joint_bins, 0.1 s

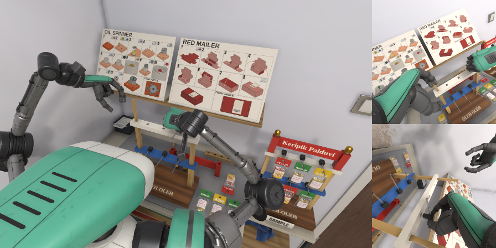R joints 91 50 -35 128 75 -89 -22, 449 -127 391, 73 -19 -65, 26 96 1, 5, tips 15 32 124, 16 59 125, 7 45 63, -10 43 56, -22 41 51. L joints 114 44 -44 102 96 -96 47, 421 100 487, 3 -35 -94, -91 37 -17, 43, tips 15 -18 125, 24 -76 126, 7 -76 126, -10 -40 66, -21 -39 59. Torso joints 229. Base. Camera -146 -213 841, 80 8 -59, 12 -99 3

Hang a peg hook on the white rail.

126 129 129 130 128 129 128 0 128 128 128 128 128 128 128 128 128 128 128 128 128 128 128 128 128 128 128 128 128 128 115 128 128 128 128 128 128 128 128 128 128 128 128 128 128 128 128 128 128 128
